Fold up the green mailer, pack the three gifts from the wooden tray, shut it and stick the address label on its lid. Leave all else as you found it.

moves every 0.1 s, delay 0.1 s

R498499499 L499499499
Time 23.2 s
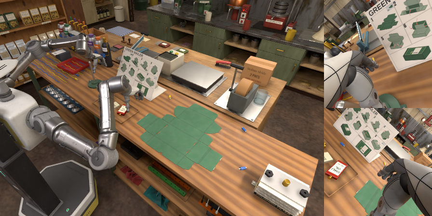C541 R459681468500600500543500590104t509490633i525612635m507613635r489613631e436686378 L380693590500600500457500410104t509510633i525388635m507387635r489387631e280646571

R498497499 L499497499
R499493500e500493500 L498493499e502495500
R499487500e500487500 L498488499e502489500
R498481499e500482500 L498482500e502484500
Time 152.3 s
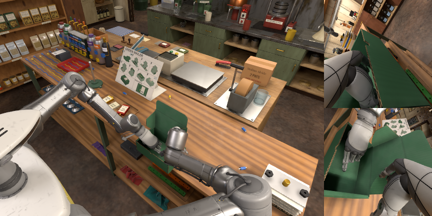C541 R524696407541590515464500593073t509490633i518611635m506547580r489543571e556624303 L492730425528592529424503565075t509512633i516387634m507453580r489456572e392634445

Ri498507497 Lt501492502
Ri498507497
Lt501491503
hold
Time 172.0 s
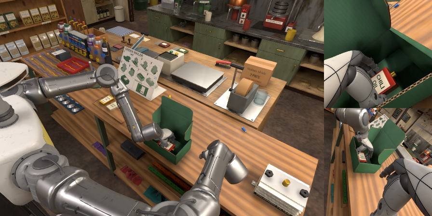C541 R550691368498600509480491598073t509490633i516612634m506547580r489543571e505609279 L509728429500600500437500422053t513482634i525413635m507413635r488413631e433626453

Lt500496500i500502500m500501500r500501500
Lt500501500i500499500m500499500r500499500
L498498500
Li500499500m500499500r500499500
Lt500501500i500499500m500499500r500498500
Lt500502500i500497500m500497500r500497500
Lt499509500i500494500m500494500r500494500
Lt498509500i500493500m500493500r500493500
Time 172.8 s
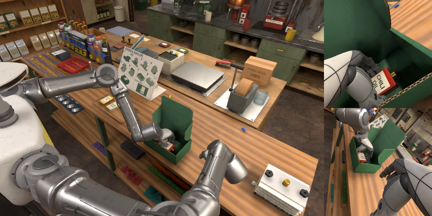C541 R550691368498600509480491598073t509490633i516612634m506547580r489543571e505609279 L509728429500600500437500422057t513483634i525410635m507411635r488411631e433626453

Li500496500m500496500r500496500
Li499500500m500499500
Li500501500
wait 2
L499497500
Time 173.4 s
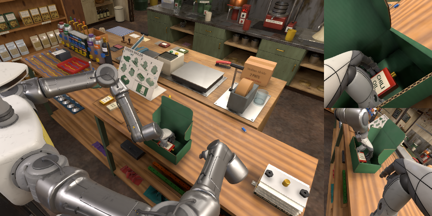C541 R550691368498600509480491598073t509490633i516612634m506547580r489543571e505609279 L509728429500600500437500422071t512492634i525405635m507405636r488405631e433626453

L498486500
L498473500
L498459499e497469501
L495451497e495462501
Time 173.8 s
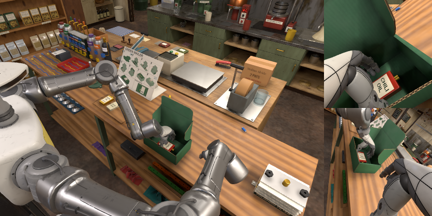C541 R550691368498600509480491598073t509490633i516612634m506547580r489543571e505609279 L509721429500600500437500422071t512492634i525405635m507405636r488405631e432622454

L483453491e493463503
L470462485e491469506
L458478486500503501500e488475511
L451490493500506501500e485482517
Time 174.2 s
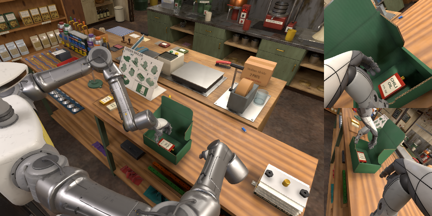C541 R550690368498600509480491598073t509490633i516612634m506547580r489543571e505609279 L501703424501600500437501422071t512492634i525405635m507405636r488405631e429606456

L449496509500510501500e478486528
L452498523500513501500e470491539
L453499531499515501500e463494544
L455500534499516501500e457497546
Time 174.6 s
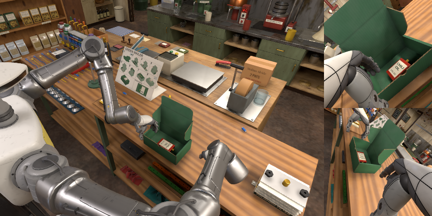C541 R550691368498600509480491598073t509490633i516612634m506547580r489543571e505609279 L481701429500600501425501433071t512492634i525405635m507405636r488405631e419599467

L457499535500517501500e452497545
L458500537500518501500e447499542
L461500537500518500500e443499539
L464500538499518500500e440500535
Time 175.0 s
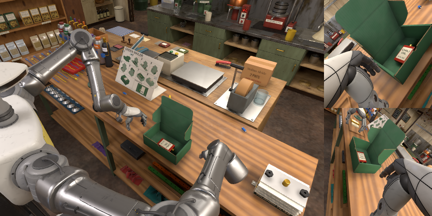C541 R550691368498600509480491598073t509490633i516612634m506547580r489543571e505609279 L464701444500600501411500454071t512492634i525405635m507405636r488405631e399598486

L468500538499518501500e441499528
R498499500 L471500538500519501500e439503525
L473500537500519500500e441507520
L474499537499518500500e443507515
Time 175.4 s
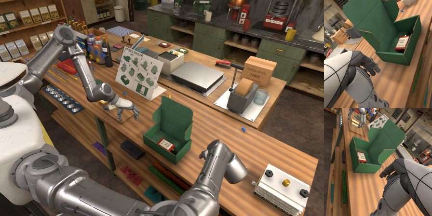C541 R549691368498600509480491598073t509490633i516612634m506547580r489543571e505609279 L451701459500600501402500480071t512492634i525405635m507405636r488405631e373598499

L474499538499518500500e446505510
L475500538500518500500e455501505
L475500537500518500500e468492499
L476500536500519500500
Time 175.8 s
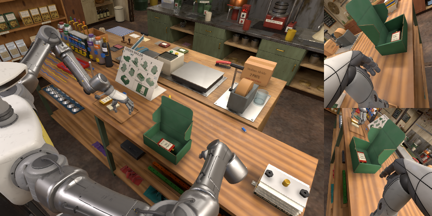C541 R549690368498600509480491598073t509490633i516612634m506547580r489543571e505609279 L440701475500600500400500507071t512492634i525405635m507405636r488405631e350600503

L476499536500519500500
L477498537500518500500e497483494
L476498537500518500500e494495498
L474500537500518501500e490507502
